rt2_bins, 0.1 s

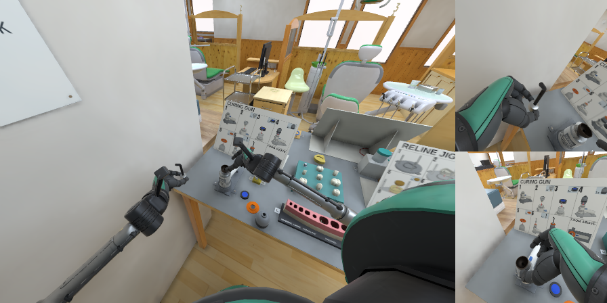R 485 -191 179, 45 49 -74, 74 -67 1, 35, tips 15 12 125, 15 81 125, 7 44 74, -10 40 65, -22 39 59. L 479 1 179, 44 -70 -57, -85 -53 -1, 9, tips 15 -30 124, 15 -65 125, 7 -45 65, -10 -42 58, -22 -41 53. Base. Head -20 40. Camera 86 -29 611, 71 -26 -65, -34 -94 0

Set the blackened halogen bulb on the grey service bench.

0 129 129 125 128 128 128 162 128 128 128 128 128 128 128 128 128 128 128 128 128 128 128 128 128 128 128 128 128 255 128 128 128 128 128 128 128 128 128 128 128 128 128 128 128 128 128 128 128 128
